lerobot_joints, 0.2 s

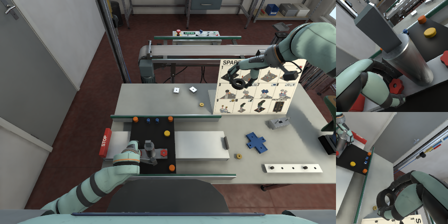R joints 47 72 -38 105 118 -74 -3, 459 -251 341, 0 0 -100, 50 87 0, 38, tips 13 13 104, 18 63 105, 3 64 105. L joints 0 27 -50 123 15 -105 106, 292 128 88, 0 -7 -100, -95 -31 2, 36, tips 12 -15 104, 20 -64 105, 5 -64 105. Torso joints 378. Base. Head 0 54. Camera 75 -1 718, 57 0 -82, 0 -100 0
{"right_j1.pos": 47.0, "right_j2.pos": 72.4, "right_j3.pos": -38.3, "right_j4.pos": 105.2, "right_j5.pos": 118.4, "right_j6.pos": -74.2, "right_j7.pos": -2.9, "right_grip.pos": 47, "right_thumb_x.pos": 12.9, "right_thumb_y.pos": 12.9, "right_thumb_z.pos": 104.4, "right_index_x.pos": 18.0, "right_index_y.pos": 63.2, "right_index_z.pos": 105.3, "right_middle_x.pos": 3.4, "right_middle_y.pos": 64.2, "right_middle_z.pos": 105.0, "left_j1.pos": -0.5, "left_j2.pos": 26.6, "left_j3.pos": -49.6, "left_j4.pos": 123.2, "left_j5.pos": 15.4, "left_j6.pos": -104.7, "left_j7.pos": 105.9, "left_grip.pos": 45, "left_thumb_x.pos": 12.4, "left_thumb_y.pos": -14.7, "left_thumb_z.pos": 104.2, "left_index_x.pos": 20.4, "left_index_y.pos": -63.7, "left_index_z.pos": 105.2, "left_middle_x.pos": 5.3, "left_middle_y.pos": -63.8, "left_middle_z.pos": 105.4, "t1.pos": 377.6, "forward.pos": 0.0, "left.pos": 0.0, "turn_left.pos": 0.0, "pan.pos": 0.1, "tilt.pos": 54.3}

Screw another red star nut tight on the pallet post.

{"right_j1.pos": 46.9, "right_j2.pos": 72.5, "right_j3.pos": -38.2, "right_j4.pos": 105.2, "right_j5.pos": 118.5, "right_j6.pos": -74.1, "right_j7.pos": -3.0, "right_grip.pos": 29, "right_thumb_x.pos": 14.1, "right_thumb_y.pos": 29.9, "right_thumb_z.pos": 101.4, "right_index_x.pos": 16.8, "right_index_y.pos": 52.8, "right_index_z.pos": 103.3, "right_middle_x.pos": 4.5, "right_middle_y.pos": 57.7, "right_middle_z.pos": 103.3, "left_j1.pos": -2.2, "left_j2.pos": 22.3, "left_j3.pos": -47.5, "left_j4.pos": 122.1, "left_j5.pos": 14.1, "left_j6.pos": -109.0, "left_j7.pos": 108.5, "left_grip.pos": 44, "left_thumb_x.pos": 12.5, "left_thumb_y.pos": -17.0, "left_thumb_z.pos": 104.2, "left_index_x.pos": 20.4, "left_index_y.pos": -61.3, "left_index_z.pos": 105.2, "left_middle_x.pos": 5.3, "left_middle_y.pos": -61.3, "left_middle_z.pos": 105.4, "t1.pos": 377.6, "forward.pos": 0.0, "left.pos": -0.1, "turn_left.pos": 0.0, "pan.pos": 0.1, "tilt.pos": 54.3}
